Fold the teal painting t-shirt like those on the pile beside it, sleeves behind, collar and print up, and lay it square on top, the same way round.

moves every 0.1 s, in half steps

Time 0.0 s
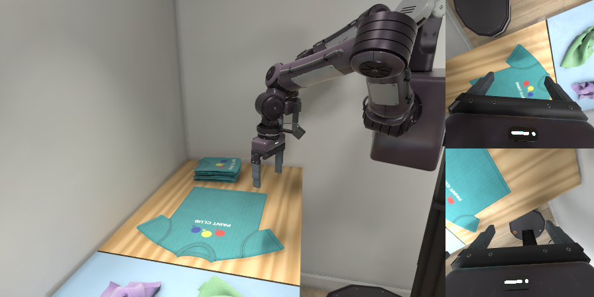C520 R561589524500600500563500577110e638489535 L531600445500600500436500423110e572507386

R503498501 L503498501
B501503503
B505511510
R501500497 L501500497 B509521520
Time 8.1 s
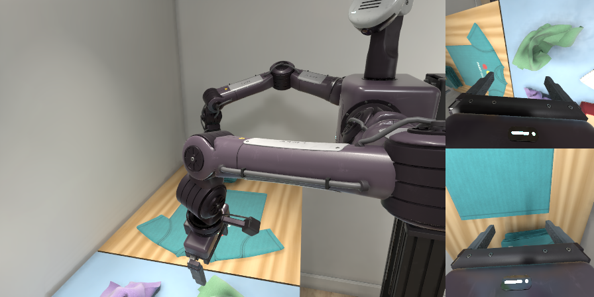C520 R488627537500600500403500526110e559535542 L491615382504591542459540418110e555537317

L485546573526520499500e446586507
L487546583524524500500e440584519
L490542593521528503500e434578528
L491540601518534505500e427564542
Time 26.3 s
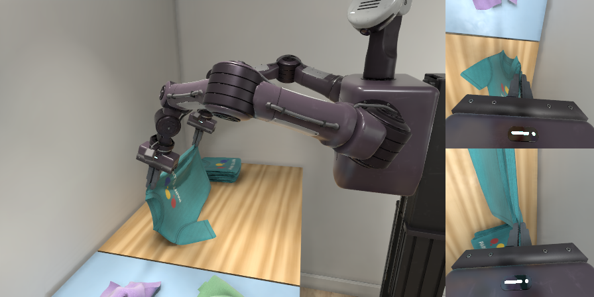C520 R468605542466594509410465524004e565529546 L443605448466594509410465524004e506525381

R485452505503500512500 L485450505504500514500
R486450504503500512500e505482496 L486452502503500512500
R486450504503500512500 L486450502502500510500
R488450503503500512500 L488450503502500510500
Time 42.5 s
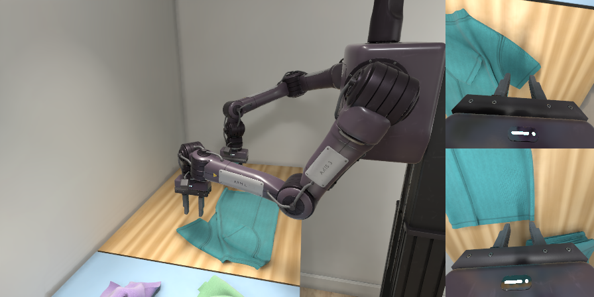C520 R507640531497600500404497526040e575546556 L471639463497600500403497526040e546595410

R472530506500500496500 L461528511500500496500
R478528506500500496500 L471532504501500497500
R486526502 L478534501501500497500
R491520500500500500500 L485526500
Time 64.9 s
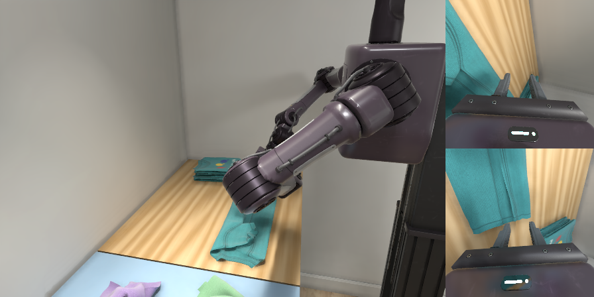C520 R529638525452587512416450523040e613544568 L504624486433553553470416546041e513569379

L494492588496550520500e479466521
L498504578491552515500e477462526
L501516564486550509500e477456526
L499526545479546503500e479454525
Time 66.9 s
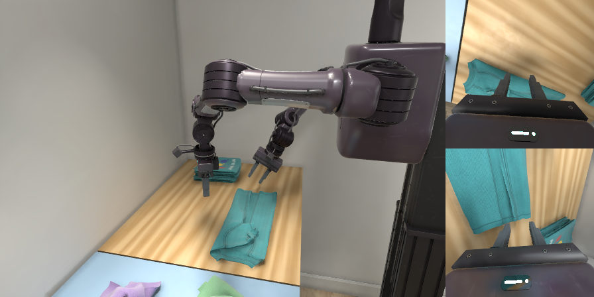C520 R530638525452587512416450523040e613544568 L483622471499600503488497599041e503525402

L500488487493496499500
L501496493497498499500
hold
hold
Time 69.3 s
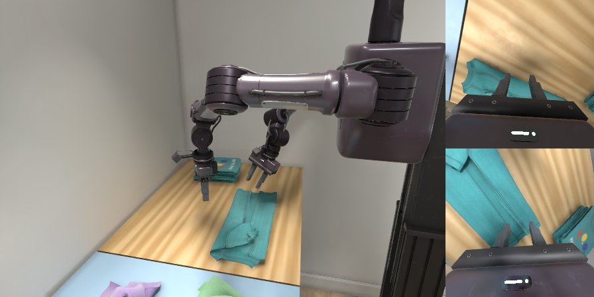C520 R526636510459591508433464565040e597550564 L482628472500600500486500599041e504528407

R492498464486524498500 L502512504
R490498463486524498500 L501512502
R489498461486524498500 L501512502
R489500461486524498500 L499512503
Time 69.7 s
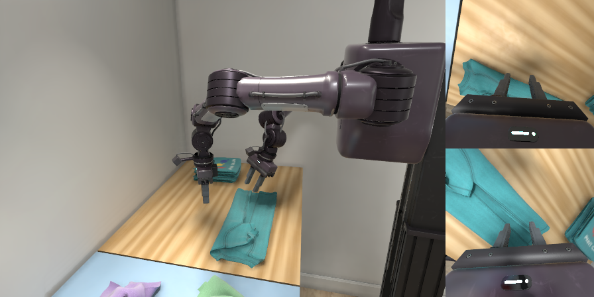C520 R524636503462592505445472578040e590554560 L482631473500600500486500599041e504530409

R488500459486522498500 L500512504
R488500459486522498500 L502512504
R488502459486524498500 L501512502
R485502458486524498500 L501512502
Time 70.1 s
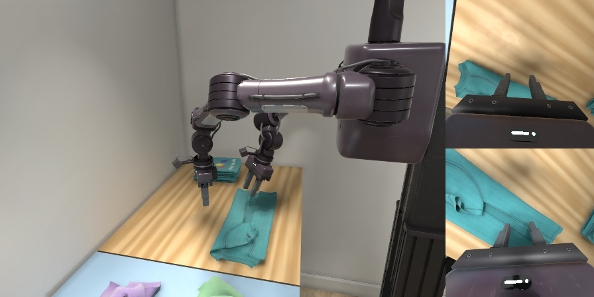C520 R520637494464593501462484591040e584558556 L481634474500600500485500599041e505532411

R485502458486522498500e470512478 L502512504
R487502462486522498500 L502510504
R488502464488520499500 L501510502
R488502468490516498500 L501508502
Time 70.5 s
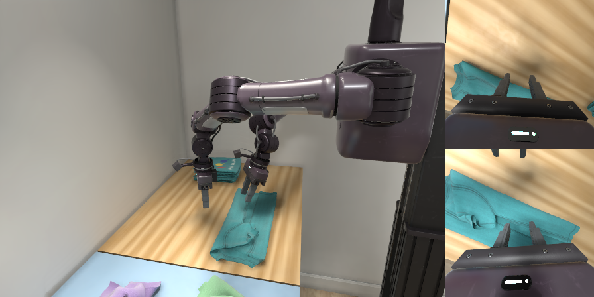C520 R517638486466594498476494597040e578561551 L481637475500600500486500599041e506534413

R492502473490512498500 L503506501
R493502481493510499500 L503504501
R496500486496508502500 L502502499
R499498494498504501500
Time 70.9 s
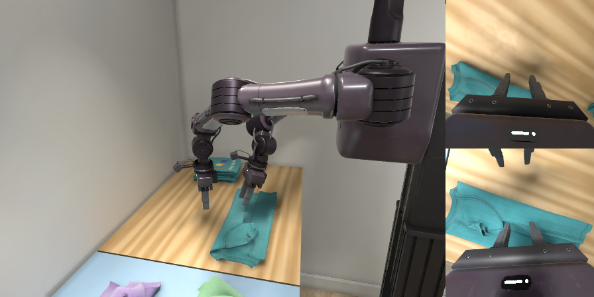C520 R515638481466594495486500599040e576563549 L481638476500600500486500599041e506535414

hold
hold
hold
B500500496
B498499485
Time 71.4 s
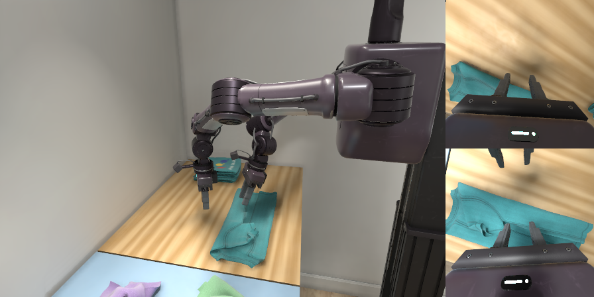C520 R515638481466594495486501599040e577563549 L481638477500600500486500599041e506535414

B496497469
B495496454
B494496443
R503500501 B493496436
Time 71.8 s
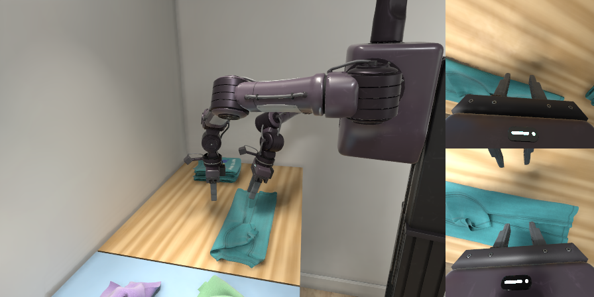C520 R524638494466594499499500600040e594563553 L490638494500600500499500600041e507535429

B493495433
B493495435
R501498497 L501500497 B494496442
B495497452
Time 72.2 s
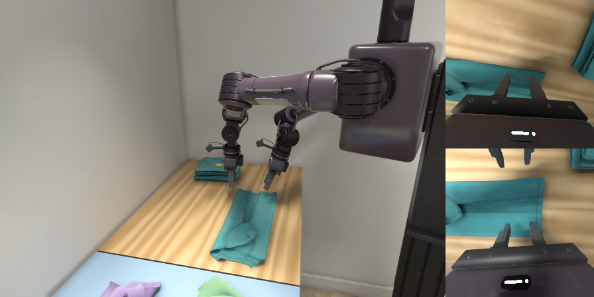C520 R541638511466594506519501598040e621563555 L508638518500600500519500598041e511535451

B496497466
B498498482
hold
hold
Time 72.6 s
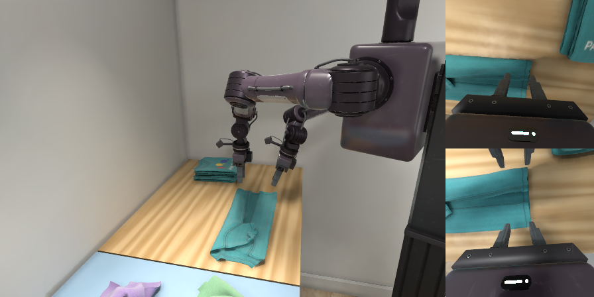C520 R548638516467594508526501597040e631563554 L515638525500600500525500597041e514535458

hold
hold
hold
R502504499500500500506 L503504497500500500506
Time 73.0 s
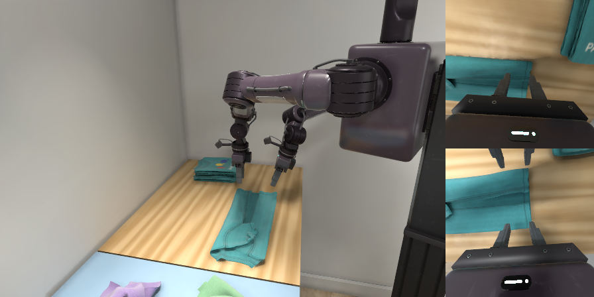C520 R547638516467594508525501597040e631563554 L515639525500600500525500597041e514535458

R499512498 L501512497
R497520499 L502522499
R497526499 L504526498
R498528501 L504528498
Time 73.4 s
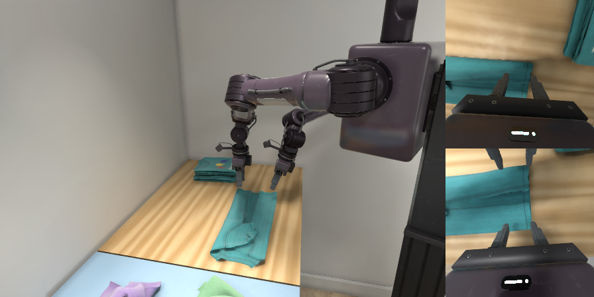C520 R547643516467594508526501597046e631565554 L515643525500600500525500597047e515538459

R498526501 L504528498
R499526498 L504528498
R499526498 L503526497501502502500
R498520501 L503522497
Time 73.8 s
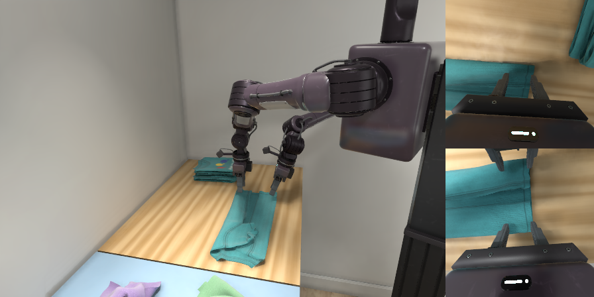C520 R547649517467594508525501597046e631567553 L516650525500600500526500597047e517543460

R498514501503502501500 L502514499
L501506497
R501502497500500500500
hold
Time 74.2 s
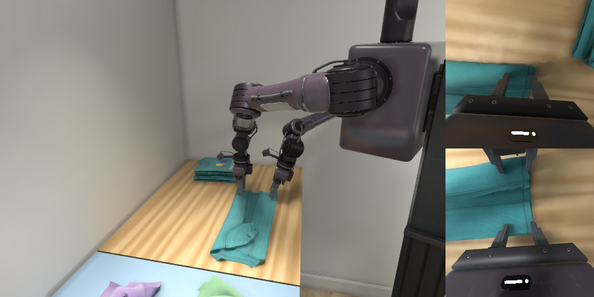C520 R546651517467594509526500597046e631568552 L516652525499600500526500597047e518544461

L501498497
hold
R500502496 L500502496
R499506494 L498506492
R499510494 L498510492
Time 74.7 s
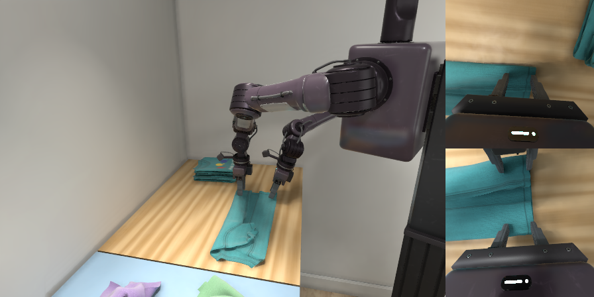C520 R546652516467594509526500597046e631568552 L515653525499600500526500597047e518544460

R500510496 L500512496
R501510497 L501510497
R502510499 L503510497
R502508499 L503508497
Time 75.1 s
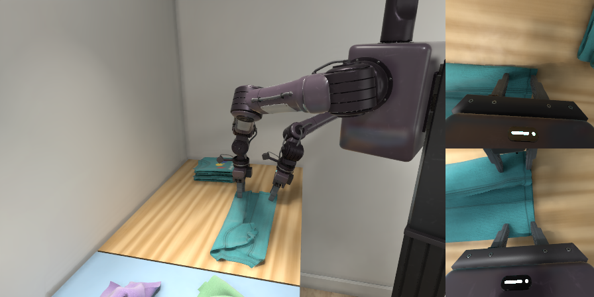C520 R546655516467594509526500597046e631569551 L515655524499600500526500597047e519546461

R501506497 L501506497
R501504497
L501504497
hold
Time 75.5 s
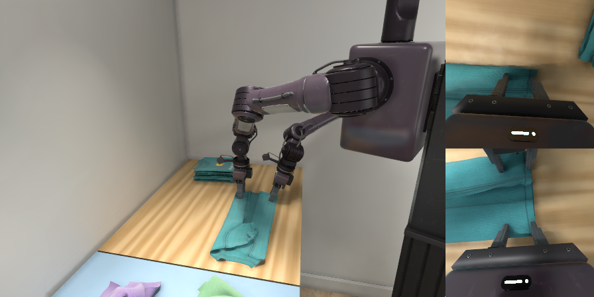C520 R546655516467594509526500597046e631569551 L515656524499600500526500597047e519547461

hold
R501504497500500500494 L501504497499500498493
hold
R502502499499500498494
L501504497500500500504
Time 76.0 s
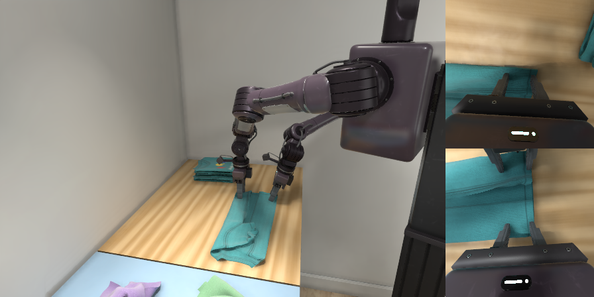C520 R546655516466594509526500597041e631569551 L515656524500600500526500597046e520547461

hold
hold
R501504497
R501504497500500500495 L502504495500500500495
hold
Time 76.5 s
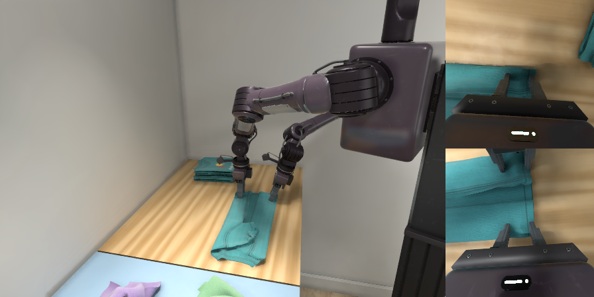C520 R546655516467594509526500597041e631570551 L515656525500600500526500597041e520547461

R501504497500500500495
hold
hold
hold
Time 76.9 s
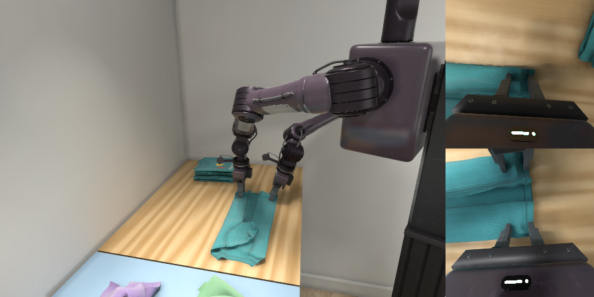C520 R546655516467594509526500597036e631570551 L515656525500600500526500597035e519547461

R501502497500500500494 L500504496500500500495
hold
hold
hold
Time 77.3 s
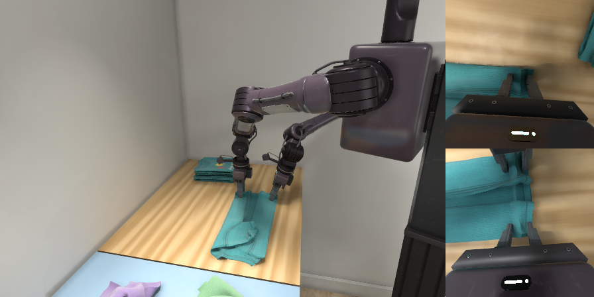C520 R546655516467594509526500597030e631570551 L515656525500600501526499597031e519547461

hold
hold
R502504499499500498495 L500504496498500501494
hold
hold
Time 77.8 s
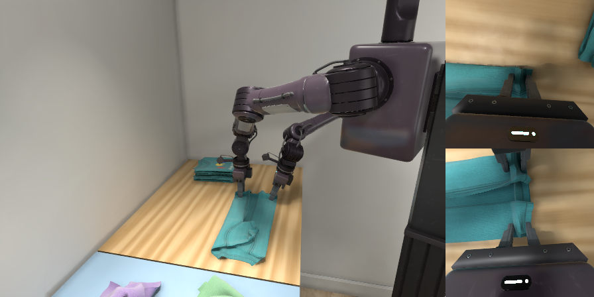C520 R546655516467594509526500597025e631570551 L515656525500600500526500597025e520547461

hold
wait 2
R501504497500500500495 L500504496500500500495
hold
hold
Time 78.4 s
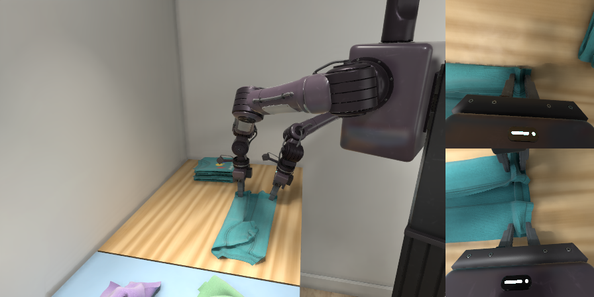C520 R546655516467594509526500597025e631570551 L515656525500600500526500597021e520547461

hold
hold
hold
R501504497500500500494 L502504495500500500494
hold
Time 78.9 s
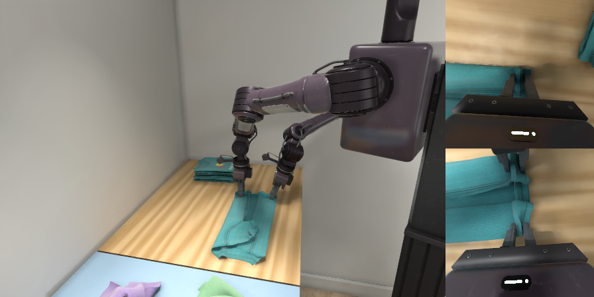C520 R546655516467594509526500596016e631570551 L515656525500600500526500597021e519547461

hold
hold
hold
L500504496
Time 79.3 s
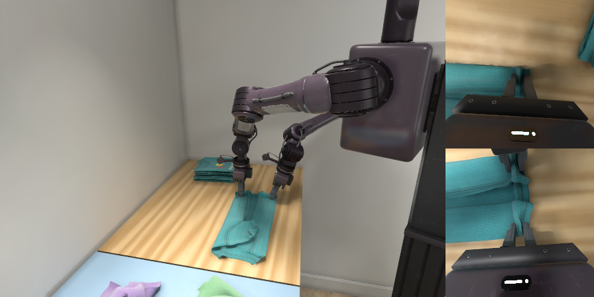C520 R546655516467594509526500597015e631570551 L516656525500600500526500597016e519547461

R501504497500500500495 L500504496500500500495
Re492494502
hold
hold
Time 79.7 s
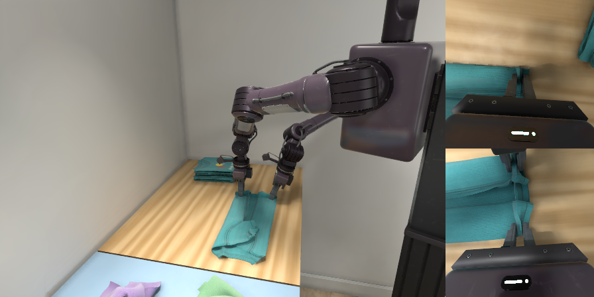C520 R546655516466594510526500596011e630569551 L515656525500600501526499597012e519547461

hold
hold
R501504497499500498496 L500504496498500501495
hold
hold
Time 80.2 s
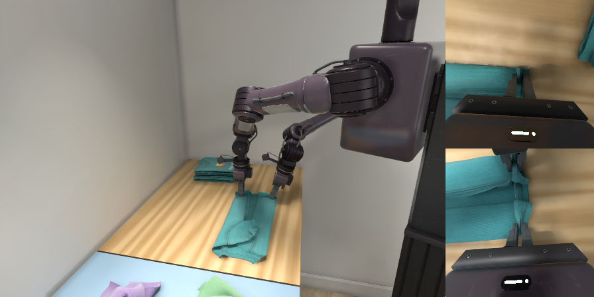C520 R546655516467594509526500596007e630569551 L515656525499600500526500597012e520547461

hold
hold
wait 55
R501498497 L502500495
R501492497 L502494495
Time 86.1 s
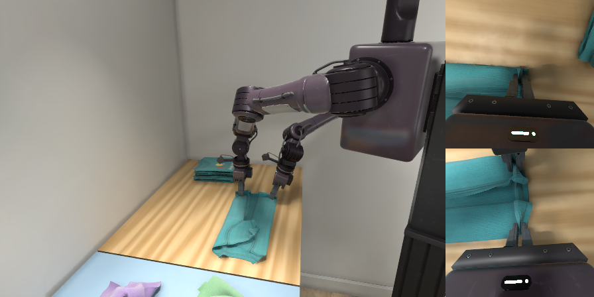C520 R546655516467594509526500596007e630569551 L516656525499600500526500597007e520547461

R501484497 L499484494
R502474495 L499474494
R501468493 L501468493
R499466494 L501464493
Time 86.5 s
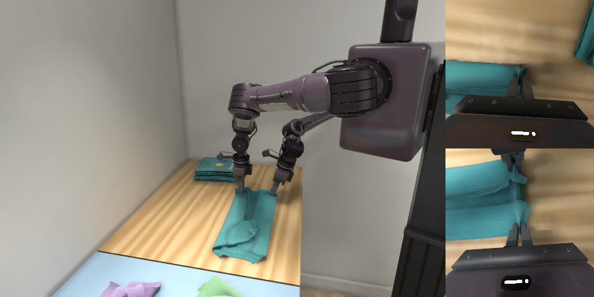C520 R546650516467594509526500596007e630568552 L515651524499600500526500597007e517543459

R497464493 L498464492
R498462490 L497464488
R497464488 L496464486
R496466486 L496464486502500499500
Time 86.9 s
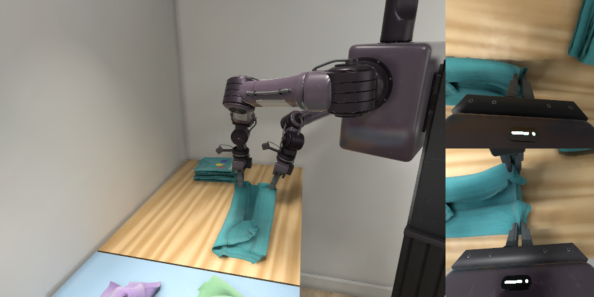C520 R545642514467594509526500596007e628566552 L515643522499600500526500597007e513538456

R495464485502500499500 L497464484
R494464483504500500500 L496464482504500498500
R493466479506500499500e460486494 L495466480505500497500
R494470478505500497500e454476495 L492468477505500497500e478476471
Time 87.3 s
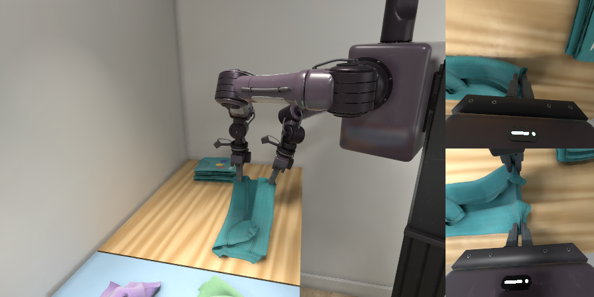C520 R544635511467594511526497596007e622564552 L513635519500600503526497597007e507533450

R494472477505500497500e451470494 L494472477505500497500
R493474475505500497500e448466493 L493476475505500497500
R494476472506500499500e447464489 L494478472505500497500
R493480470506500499500e450468488 L494478472504500500500
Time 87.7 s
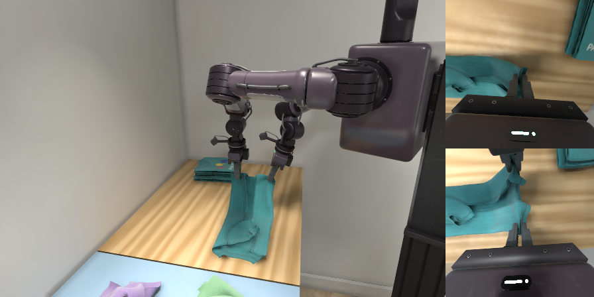C520 R542629505468594516526493596007e611557550 L511630513502600507526493596007e502529442

R494484472504500498500e456472485 L494484472504500500500
R494488477504500498500e463476486 L495488476504500498500
R496490482e472480487 L496490482
R499494487502500499500e481484491 L497494488502500499500
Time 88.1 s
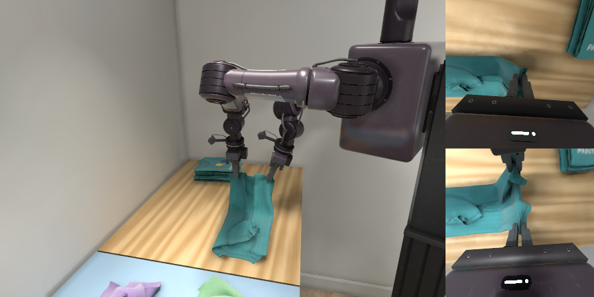C520 R540626500469593518526490596007e603551547 L510627508503599510526490596007e499527435

Re492492497 L501498493
R503498497
hold
hold
